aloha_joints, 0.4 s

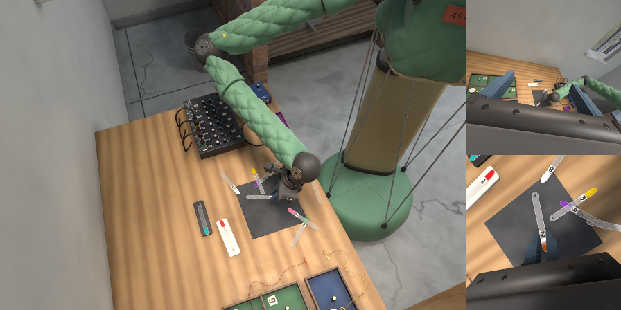R joints 15 63 -50 124 -148 98 132, 509 -420 863, 8 -40 -91, -98 -18 0, 12. L joints 85 45 -74 111 -56 37 -16, 738 -25 1432, 7 -94 -32, -94 -17 29, 110. Torso joints 862. Camera 1013 -342 1896, -51 -21 -83, -27 96 -8
[1.492, 0.788, -1.290, 1.938, -0.984, 0.650, -0.277, 1.00, 0.269, 1.092, -0.864, 2.167, -2.586, 1.704, 2.312, 0.11, 0.862]

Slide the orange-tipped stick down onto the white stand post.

[1.491, 0.788, -1.290, 1.937, -0.983, 0.651, -0.277, 1.00, 0.281, 1.208, -0.953, 2.212, -2.698, 1.412, 1.858, 0.08, 0.862]
